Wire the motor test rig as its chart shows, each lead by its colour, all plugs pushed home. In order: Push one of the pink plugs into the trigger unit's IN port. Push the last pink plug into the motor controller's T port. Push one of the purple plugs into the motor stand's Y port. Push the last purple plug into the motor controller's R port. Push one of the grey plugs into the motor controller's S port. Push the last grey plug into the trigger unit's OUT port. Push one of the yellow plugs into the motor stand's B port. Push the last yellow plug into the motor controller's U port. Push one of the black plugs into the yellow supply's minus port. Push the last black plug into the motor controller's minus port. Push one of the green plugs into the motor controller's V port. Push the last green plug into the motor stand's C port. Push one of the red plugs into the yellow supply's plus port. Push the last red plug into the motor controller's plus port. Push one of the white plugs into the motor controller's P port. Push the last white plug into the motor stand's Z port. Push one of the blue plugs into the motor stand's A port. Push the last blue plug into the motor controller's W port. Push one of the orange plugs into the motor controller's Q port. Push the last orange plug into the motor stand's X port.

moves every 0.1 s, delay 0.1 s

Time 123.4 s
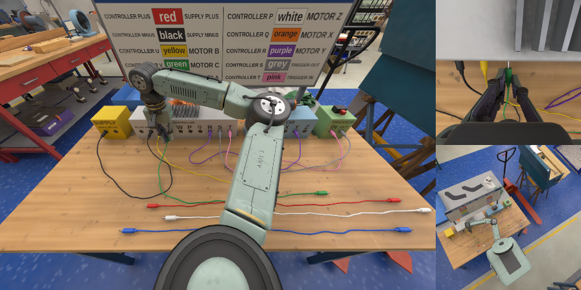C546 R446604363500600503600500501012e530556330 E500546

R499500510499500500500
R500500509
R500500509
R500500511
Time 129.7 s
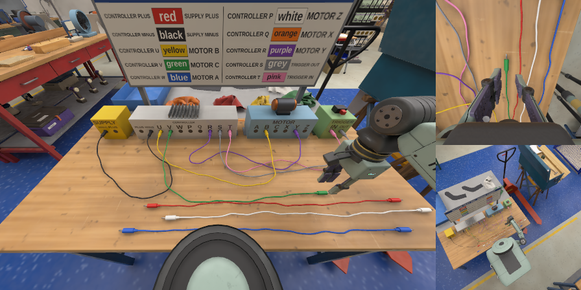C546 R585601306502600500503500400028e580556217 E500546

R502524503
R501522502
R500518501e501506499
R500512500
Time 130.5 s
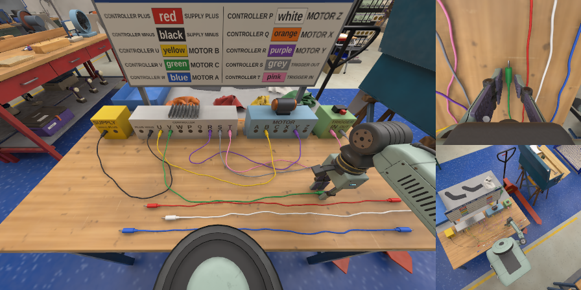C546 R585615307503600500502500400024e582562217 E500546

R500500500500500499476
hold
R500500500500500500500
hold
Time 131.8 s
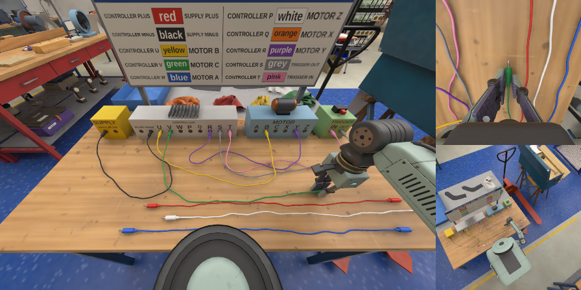C546 R584612307503600501504500400012e582561217 E500546

R491470510500485500500e501486513
R492472514499482500500e503488517
R493476517500482500500e504492520
R494481519500482500500e504493521
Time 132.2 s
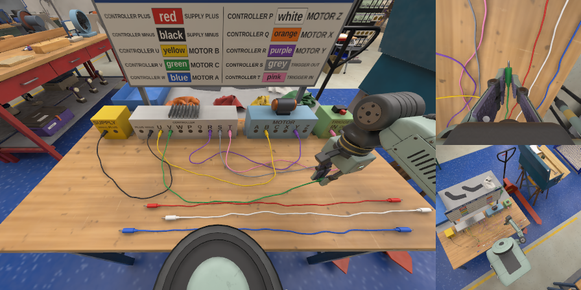C546 R581599312503600501527500404012e582556222 E500546

R494484520500482500500e504494522
R493487521500482500500e504496523
R493490523500481500500e504498524
R493493524500481500500e504500526
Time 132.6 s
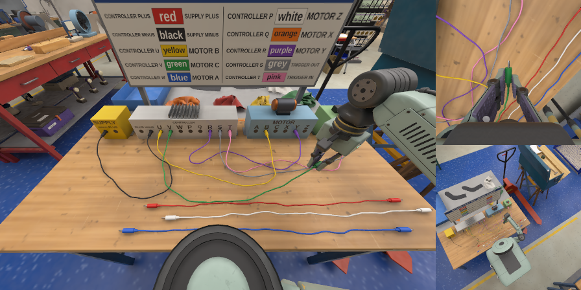C546 R578592321503600502553500415012e584554232 E500546

R492495525500482500500e500490524
R492497526500482500500e498486522
R492499527501482500500e499492524
R492500528501482500500e500498526
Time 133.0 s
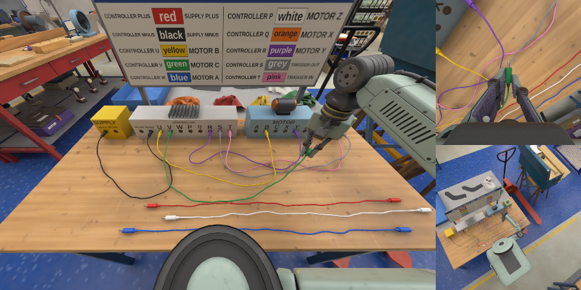C546 R574590332502600502574500433012e585550243 E500546

R492500528500481500500
R492500527501481500500
R492502526501482499500
R492503526501482499500
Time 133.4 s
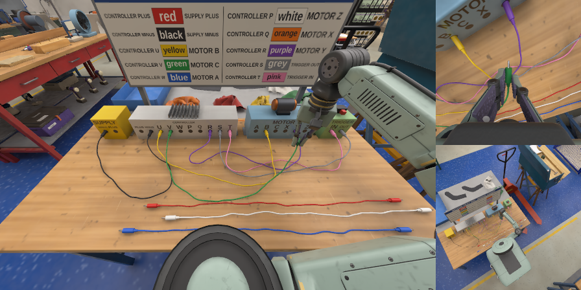C546 R571590345501600503590500457012e585551255 E500546

R491504525500482500500
R490507523500482500500e497504522
R490511521501483500500e497504520
R490517518501485500500
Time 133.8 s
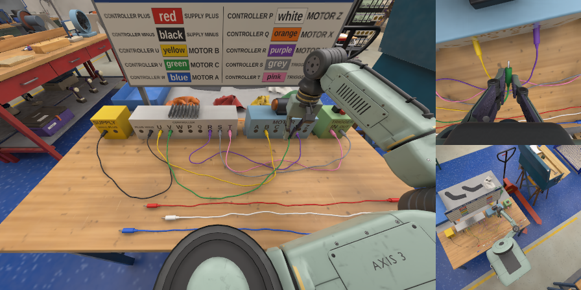C546 R567593355501600503599500484012e584553267 E500546

R491522516500487500500
R495521511500492500500
R498517507
R499510503
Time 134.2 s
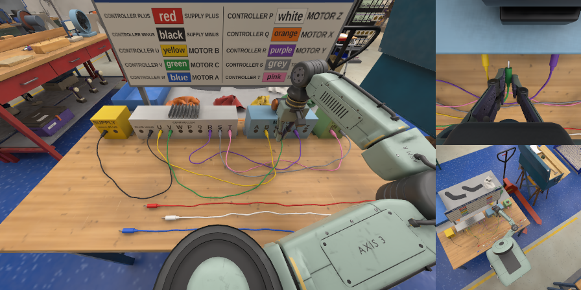C546 R564602362500600503600500500012e583558273 E500546

hold
hold
hold
hold
R501500505
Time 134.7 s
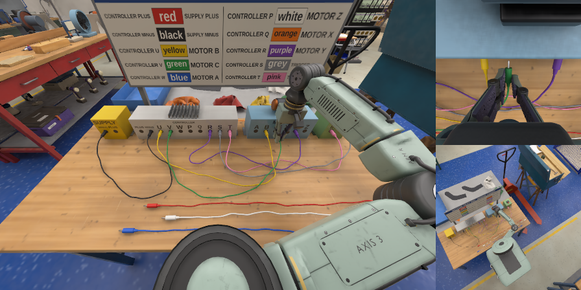C546 R563604362500600503600500500012e583560274 E500546

R501500510500499500500
R500500511
R500500510
R500500509e496495509
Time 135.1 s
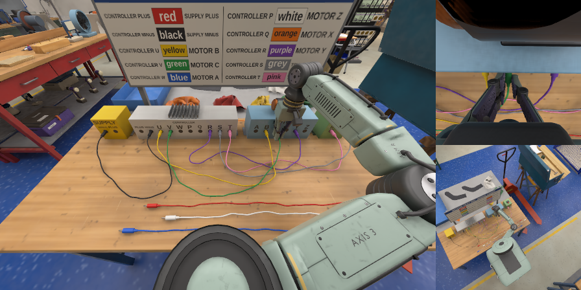C546 R564604366500600503600500501012e582560277 E500546

R500500511e496496509
R500500512
R500500511
R500500510
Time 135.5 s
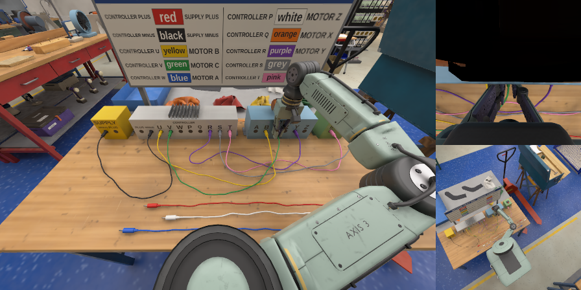C546 R564604369500600502600500501012e581559281 E500546

R500500506
R500500502
R500500499
R500500498
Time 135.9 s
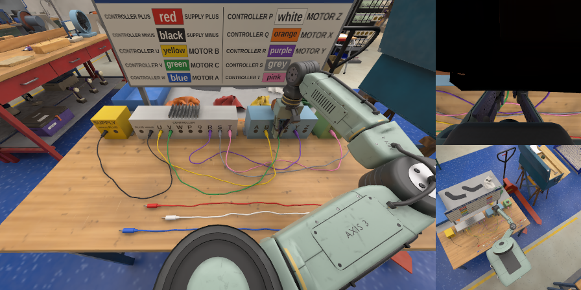C546 R564604369500600502600500501012e581559281 E500546

hold
hold
R500499499500500500516
hold
hold
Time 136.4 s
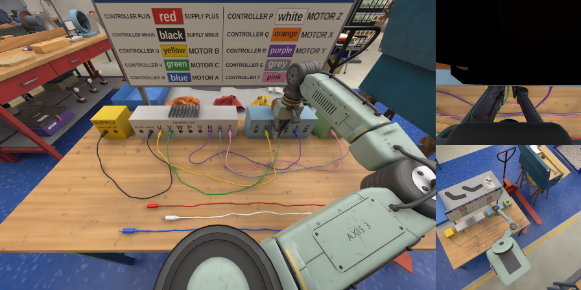C546 R564604369500600503600500500012e581560280 E500546

hold
hold
hold
R500495498
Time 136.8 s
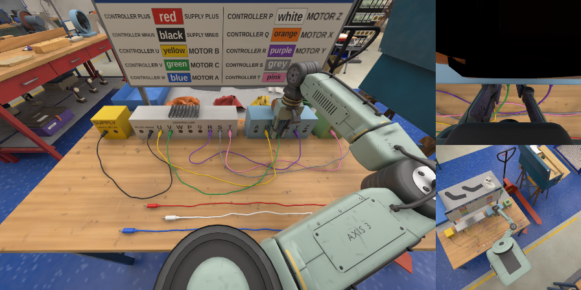C546 R564604369500600503600500500028e581560280 E500546

R500485496
R494477490500497500500
R483474482500492500500e500486489
R472479476499488500500e501488487
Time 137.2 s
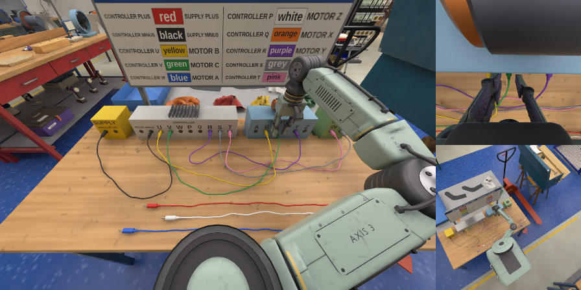C546 R563598366500600503600500502028e581557278 E500546

R463486473499485500500e501492489
R458492473499483500500e502496490
R455496472499482500500e501498495
R453499472499482500500e501500498
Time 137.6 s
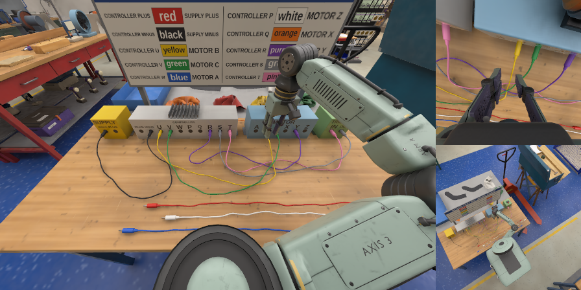C546 R547591355500600503597499524028e582553273 E500546

R453501473499483501500e500501502
R453501473499482501500e499501505
R454500474499482501500e497500509
R453500473499482501500e495499513
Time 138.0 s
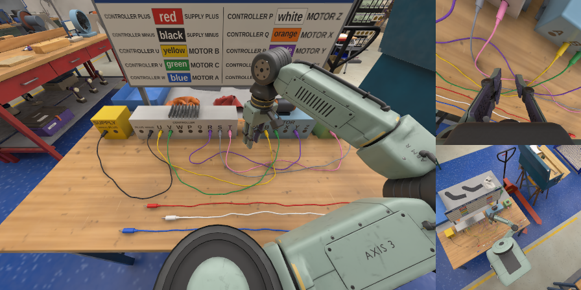C546 R527591343500600503587499549028e582553273 E500546

R453500474499483501500e494498516
R452501473499482501500e492496519
R454501474499483501500e489494522
R454500473499483500500e486493526
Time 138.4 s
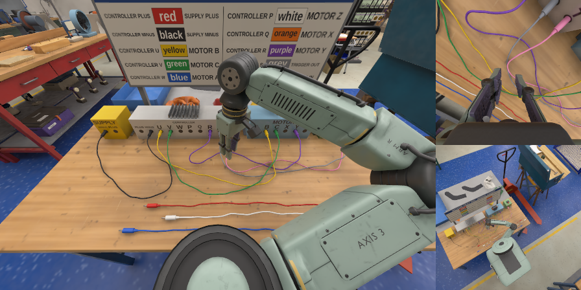C546 R507590331499600502571499570028e579551280 E500546

R454500474500482500500e483491528
R454500474500482501500e480491530
R453500473499483501500e475489533
R453501474499483501500e471488533
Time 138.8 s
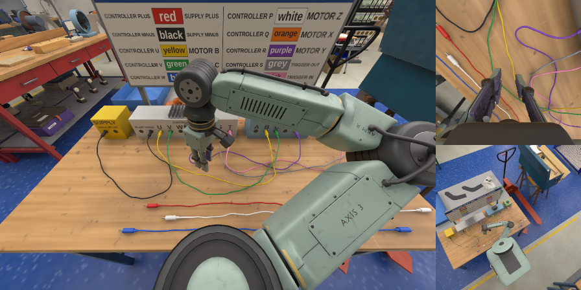C546 R486591320499600502550498587028e571547292 E500546

R453501473499482501500e466487534
R455502473499483501500e462497540
R455506472499482501500e457504544
R458512473499482501500e455503538
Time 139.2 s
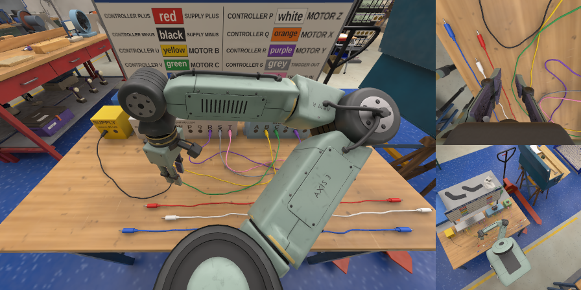C546 R466591308499600501526499597028e556542308 E500546

R465516475500484501500e457511535
R474516479500488501500e463517530
R481513485500491501500
R490508492500495500500
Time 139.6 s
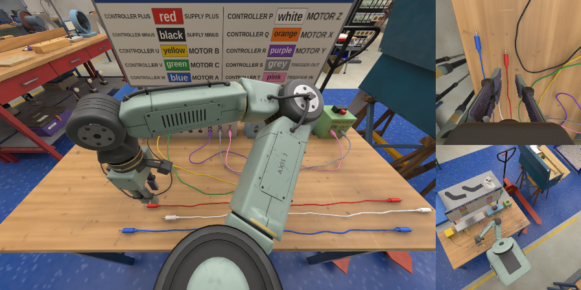C546 R451597297499600501502499600028e537545323 E500546

R496503496
hold
hold
R500508502499500501500
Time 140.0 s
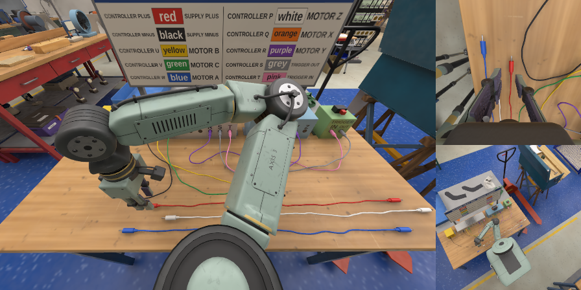C546 R448599295499600501497499600028e533546325 E500546

R500516504500500501496
R501522505500501501500
R501524504
R501522502500500501500
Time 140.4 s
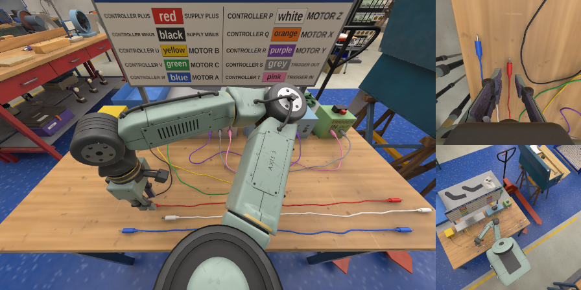C546 R448605296498600500498500600024e534549326 E500546

R500517501
R500513500
R500509500
hold
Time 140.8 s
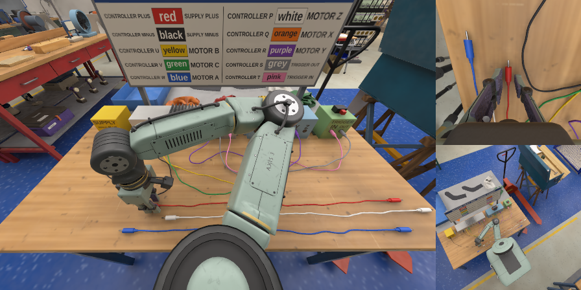C546 R448614297497600500498500600024e535553327 E500546

R500501500
hold
R500500500500500500476
hold
hold
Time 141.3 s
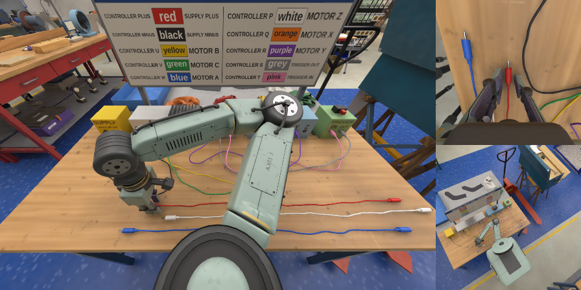C546 R449615297497600500498500600024e535554328 E500546

hold
hold
hold
hold
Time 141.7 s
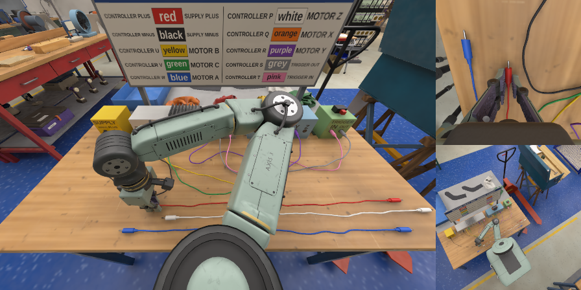C546 R449615297497600500498500600012e535554328 E500546

hold
hold
hold
R504490500500503500500e506493495
R506478501500506500500e510487491
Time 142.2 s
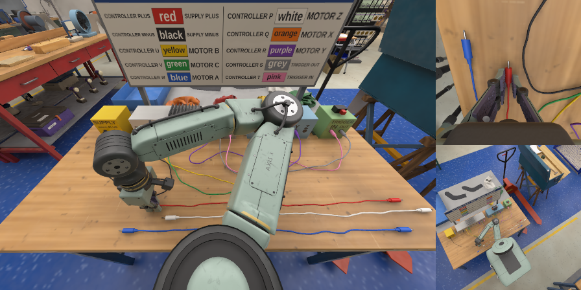C546 R449614297497600500499500600012e535554328 E500546

R500468506500510500500e505483492
R492464513500515500500e497479494
R485465518500518500500e488482498
R480471520500518500500e480494506
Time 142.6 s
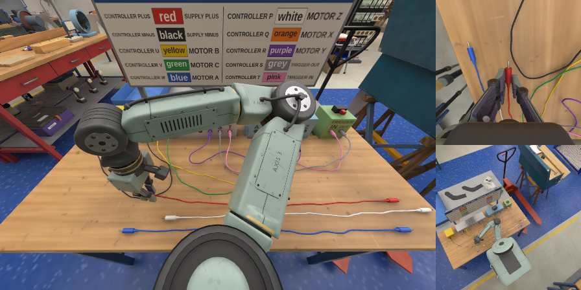C546 R448600301497600501517500599012e537547324 E500546

R475479523500519500500e476494508
R473486526500519500500e475491506
R471492528500519500500e472501510
R469496530501519500500e471504511
